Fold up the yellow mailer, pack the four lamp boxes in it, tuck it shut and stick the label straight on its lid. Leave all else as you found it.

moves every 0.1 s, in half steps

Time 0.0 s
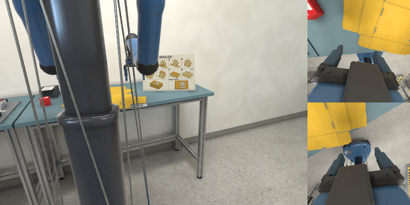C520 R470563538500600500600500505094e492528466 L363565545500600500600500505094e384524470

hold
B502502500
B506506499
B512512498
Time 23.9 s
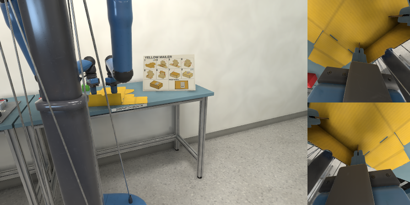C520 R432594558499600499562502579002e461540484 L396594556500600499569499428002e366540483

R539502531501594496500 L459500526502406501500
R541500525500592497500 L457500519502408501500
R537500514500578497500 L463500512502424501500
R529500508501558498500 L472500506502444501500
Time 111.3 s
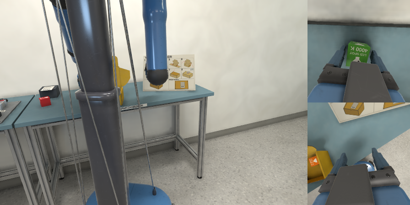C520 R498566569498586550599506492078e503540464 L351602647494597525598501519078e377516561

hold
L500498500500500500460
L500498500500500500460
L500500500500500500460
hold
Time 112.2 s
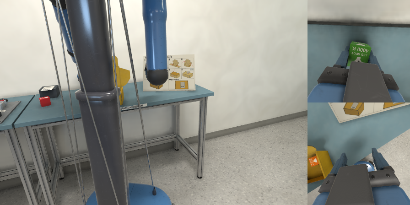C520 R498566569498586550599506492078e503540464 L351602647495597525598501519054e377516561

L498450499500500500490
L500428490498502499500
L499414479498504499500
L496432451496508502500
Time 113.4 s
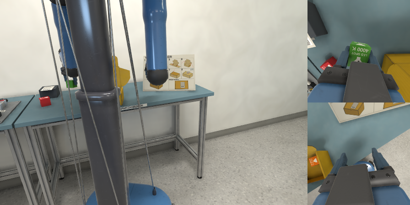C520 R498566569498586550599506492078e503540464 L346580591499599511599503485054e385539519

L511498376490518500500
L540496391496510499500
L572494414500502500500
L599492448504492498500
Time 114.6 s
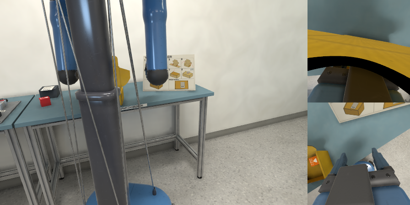C520 R498566569498586550599506492078e503540464 L401576573497597525600501508054e394540481

hold
L502500501501500498500
L500500500
hold
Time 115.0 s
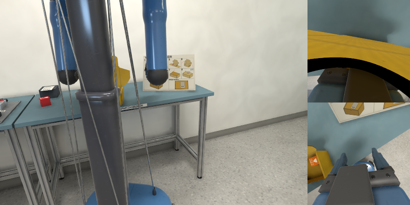C520 R498566569498586550599506492078e503540464 L401576573498597526600500508054e394540481

L500502500
L500518500
L500536503
L500550503
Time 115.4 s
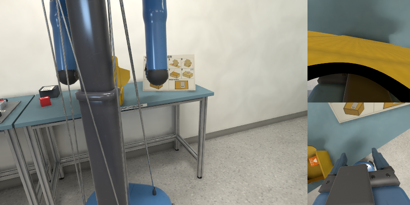C520 R498566569498586550599506492078e503540464 L401582574498597526600500508054e394540481

L500556500
L498556499
L500556500
L500548500
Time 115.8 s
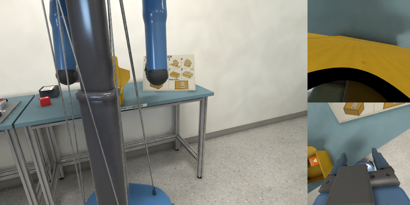C520 R498566569498586550599506492078e503540464 L401595574498597525600500508054e394539479

L500538500
L500530500
L500522500
L500512500
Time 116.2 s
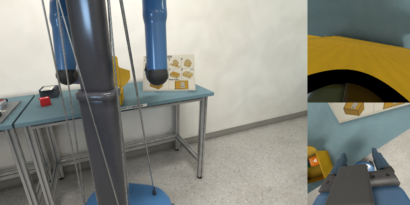C520 R498566569498586550599506492078e503540464 L401601574498597526600500508054e394539479

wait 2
L501498498500500500524
hold
L500500500
hold
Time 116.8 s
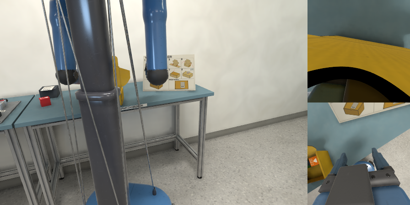C520 R498566569498586550599506492078e503540464 L401601574498597526600500508054e394539479

hold
hold
L500496500
L500484500
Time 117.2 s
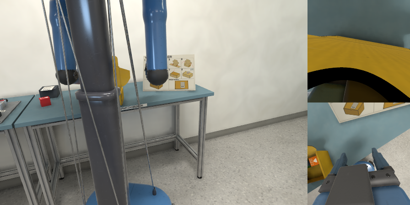C520 R498566569498586550599506492078e503540464 L401601574498597526600500508078e394539479

L500468500
L500456497
L500446497503500500500
L501438493507502501500
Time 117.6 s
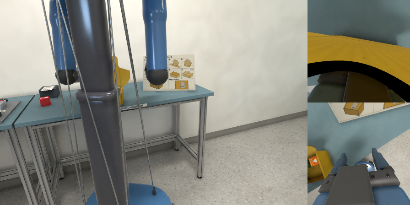C520 R498566569498586550599506492078e503540464 L401591573498596527600500508078e394539478

L500434487513504500500
L500434477527506498500
L502438466538510497500
L502444456547512499500
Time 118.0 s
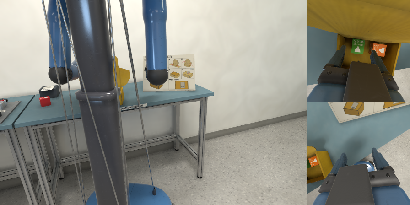C520 R498567569498586550599506492078e503540464 L401579570500591541600498504078e392534463

L503448451553512501500
L503454454551512500500
L502462458546510500500
L500470467537508501500
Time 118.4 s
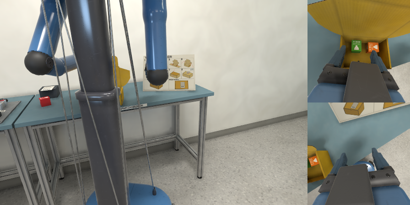C520 R498566569498586550599507492078e503540464 L402567558505568573600499494078e386516437

L501478476527506501500e469450458
L503490487516502500500e472474481
L501498496506502499500
hold
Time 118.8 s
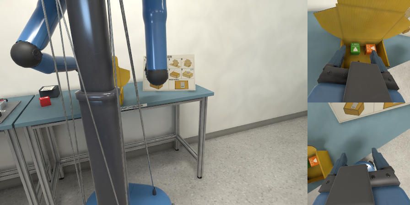C520 R498566569498586550599506492078e503540464 L402564555508558581600500491078e383509431

hold
hold
B501498500
B502494500
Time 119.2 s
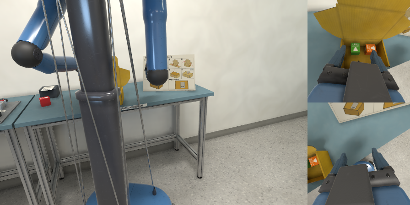C520 R498566569498586550599506492078e504540464 L402564555508557581600500491078e383509431

B504489500
B507484500
L506498502 B509479500
B510475500
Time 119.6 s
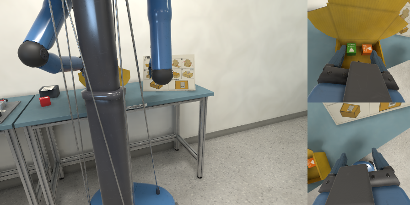C520 R504566570499586550599506492078e511540465 L407564556508557582600500491078e391509433

B512471500
B514467500
B515463500
B516459500
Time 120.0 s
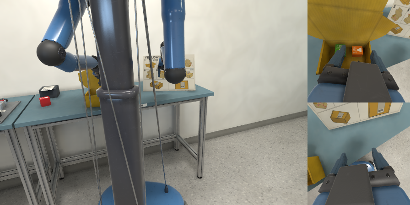C520 R521566574499586550599506492078e526540469 L424564560508557581600500491078e406509436

B518456500
B520452500
B521449500
B522446500
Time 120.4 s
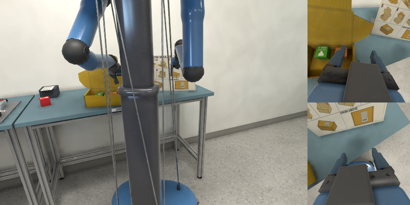C520 R540566578499586550599506492078e549540474 L444564564508557582600500491078e429509441

B523444500
B524441500
B525439499
B526437499
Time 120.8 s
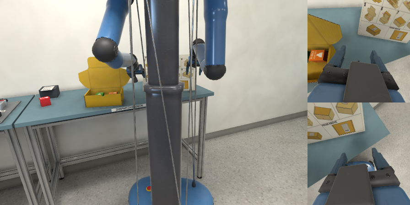C520 R571566585499586550599506492078e576540480 L475564571508557581600500491078e456509447

B526436500
B527434500
B527434500
B528433500
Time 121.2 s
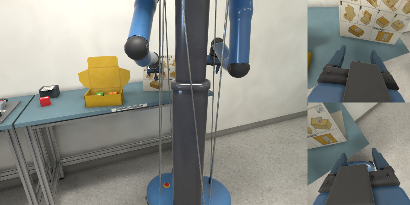C520 R602566592498586550599506492078e607540487 L506564578508557581600500491078e487509454

B528433500
B527433500
L500500500 B527433500
B527434500
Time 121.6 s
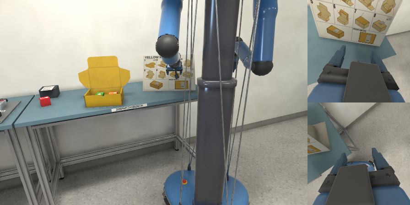C520 R634566599498586550599506492078e639540494 L538564585508557581600500491078e519509461

B527435500
B526436500
B525438500
B524441500
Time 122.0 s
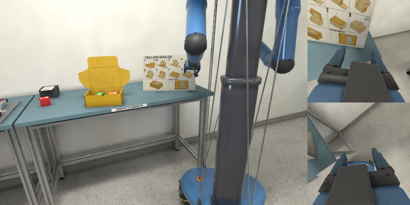C520 R665566606498586550599507492078e669540500 L568564592508558581600500491078e549509468

B524443500
B523445500
B521448500
B520451500
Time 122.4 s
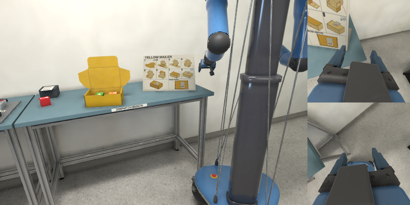C520 R691567611498586550599507492078e695540506 L594564597508558581600500491078e575509474

B519454499
B518457499
B516461500
B514465500
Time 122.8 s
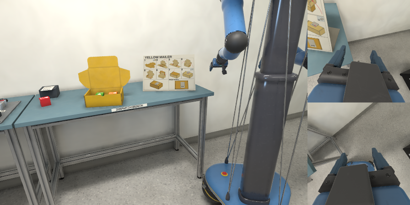C520 R711566616498586550599507492078e716540510 L615564602508558581600500490078e596509478

B512470500
B511474500
B509478500
B507482500
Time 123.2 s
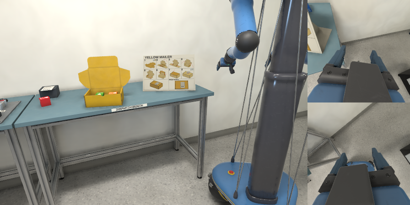C520 R723566618498586550599507492078e729540513 L627564605508558581600500490078e609509481

B506486500
B504491500
hold
B502499500
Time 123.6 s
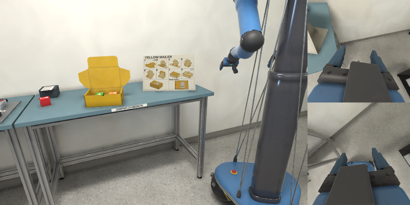C520 R729567620498586550599507492078e733540514 L633564606508558581600500490078e613509482

B505500500
B509500500
B513499500
B517498500
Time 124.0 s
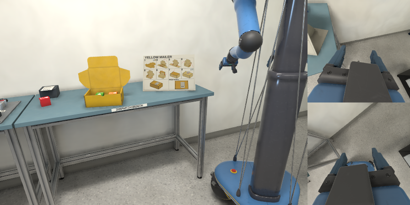C520 R729566623499586551599506492078e734540518 L632564609508557582600500490078e614509486

B521499500
B525499500
B528498500
B531498500
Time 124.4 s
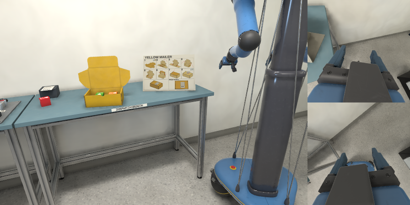C520 R732566632498586550599507492078e737540528 L635564618508557581600500490078e617509496

B534498500
B537498500
B540498500
B541498500
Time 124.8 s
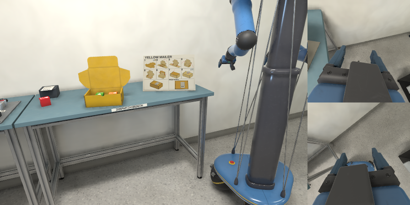C520 R735566649499586550599506492078e740540544 L639564636508557582600500490078e620509512

B543497500
B545497500
B546498500
B546498500
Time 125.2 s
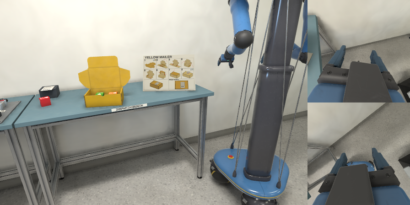C520 R740566669499586550599506492078e745540564 L644564655508557581600500490078e625509532

B546497500
B546497500
B546497500
B545497500
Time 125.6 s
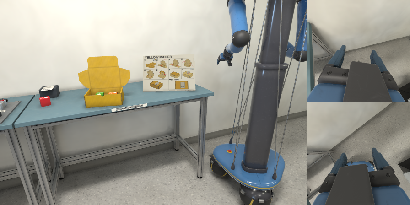C520 R744566687499586550599506492078e750540584 L648564673508558581600500490078e630509552

B543497500
B542498500
B540498500
B538498500
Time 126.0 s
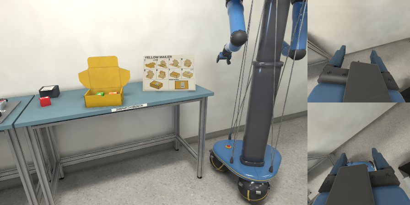C520 R749566708499586550599506492078e754540602 L653564694508558581600500490078e634509570

B535498500
B532498500
B529498500
B526498500
